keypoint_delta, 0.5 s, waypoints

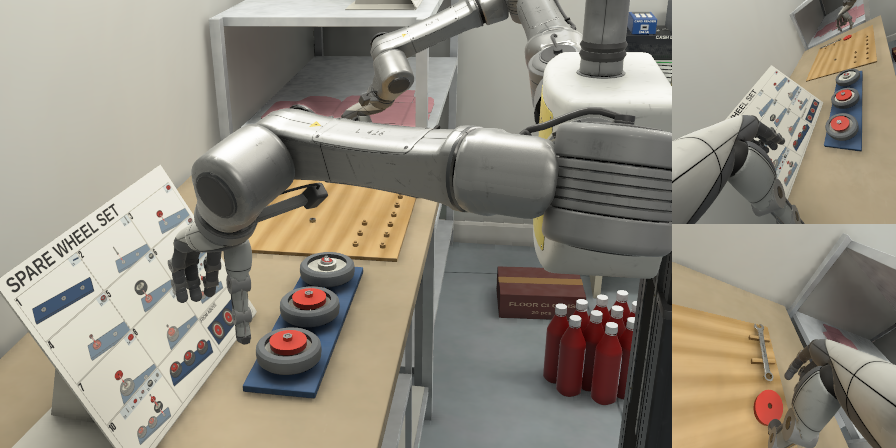R 30 630 1832, 0 100 0, -65 0 76, 40, tips 13 12 129, 16 89 130, 7 47 80, -11 43 71. L -149 476 832, 0 100 0, 55 0 -83, 104, tips 9 10 133, 25 -112 135, 6 -113 135, -11 -113 131. Base. Camera 708, -1 41 91, 100 4 0

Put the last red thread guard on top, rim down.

R502516509502500498496499505t500500500i500499500m500500500r500500499 L500500500500500499500500499 B500500500
